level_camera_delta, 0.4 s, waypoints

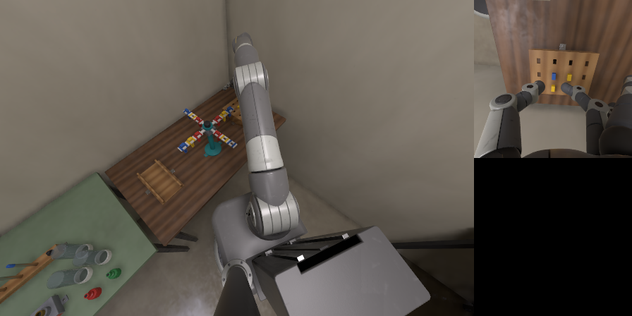R 36 657 832, 3 100 -3, -75 4 66, 30, tips 0 -28 176, 30 125 156, 0 26 178, -30 121 160. Base. Camera 869, 0 86 50, 100 0 0

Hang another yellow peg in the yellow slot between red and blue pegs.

R500500500500500500500t500500500i500501500m500500500r500504496 B565500501
